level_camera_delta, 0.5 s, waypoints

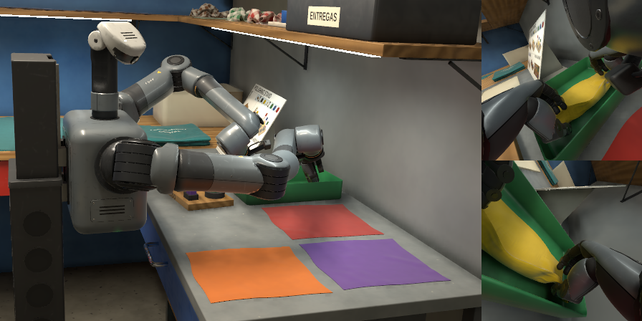R 249 507 1802, 35 92 20, -10 -17 98, 30, tips 17 24 124, 26 70 124, 6 70 125, -13 40 66. L 77 506 1738, 35 93 12, -2 13 -99, 28, tips 16 -25 124, 25 -69 125, 6 -69 125, -13 -41 66. Base. Camera 549, 1 24 97, 100 -5 0

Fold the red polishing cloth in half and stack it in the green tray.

R501471501500500500498t500500500i500499500m500499500r500500500 L501471501500500500501t500500500i500500500m500500500r500500500 B500500500
